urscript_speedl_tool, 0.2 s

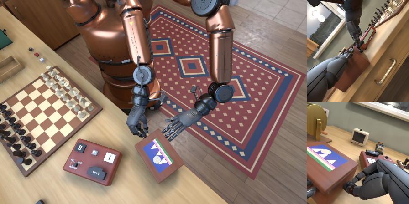R -51 589 171, 30 85 -43, -71 -10 -69, 3, tips 12 27 105, 13 49 106, 5 36 62, -8 34 55. L 83 632 205, -33 91 -24, 73 41 55, 24, tips 47 -88 62, 22 -121 81, 3 -127 88, -15 -122 82. Camera 1411, -2 89 46, 100 2 0

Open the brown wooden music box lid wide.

speedl(in_tool([0.000, 0.000, 0.000, 0.00, 0.00, 0.00]), a=5) # right
rq_move(253) # right
set_thumb([-0.002, 0.009, -0.005]) # right
set_index([-0.001, -0.003, -0.005]) # right
set_middle([0.000, 0.000, 0.000]) # right
set_ring([0.000, 0.000, 0.000]) # right
speedl(in_tool([0.003, -0.031, -0.055, 0.00, 0.00, 0.00]), a=5) # left
rq_move(178) # left
set_thumb([0.000, 0.000, 0.000]) # left
set_index([0.000, 0.000, 0.000]) # left
set_middle([0.000, 0.000, 0.000]) # left
set_ring([0.000, 0.000, 0.000]) # left
